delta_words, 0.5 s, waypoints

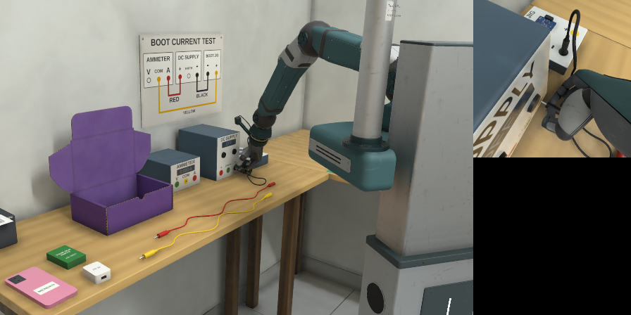R 26 531 1604, -59 80 -15, 48 49 73, 0, tips 17 35 106, 19 57 108, 7 44 67. Base. Camera 544, 1 28 96, 100 -3 0

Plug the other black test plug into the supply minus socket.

R left 5 up 3 away 3 tipaway 6 cw 8 tipleft 8 close 1t501502499i501496499m500500499 B500500500
